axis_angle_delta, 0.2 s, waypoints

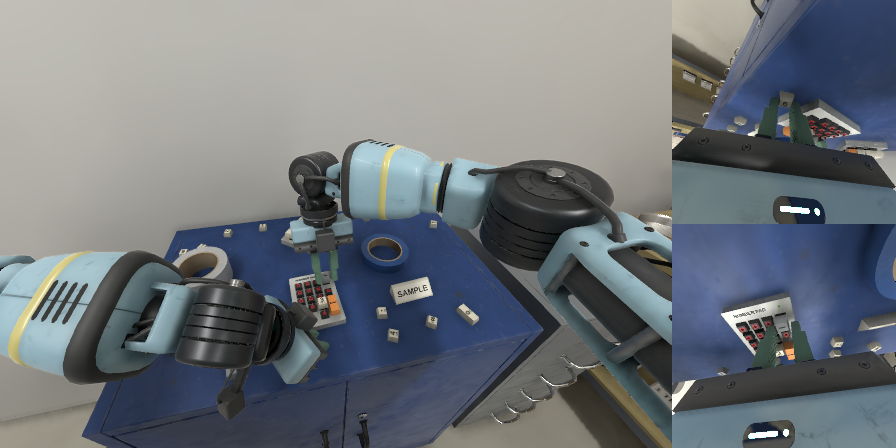R 530 -24 41, -28 -4 -96, 15 -99 0, 21. L 404 2 21, 30 -42 -86, 81 58 0, 17. Base. Camera 194 -9 436, 78 -8 -62, -11 -99 0

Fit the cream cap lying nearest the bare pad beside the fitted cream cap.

right position: 0.0 0.0 0.2
left position: 0.0 0.0 0.0; gripper: 1.5
base: 0.0 0.0 0.0
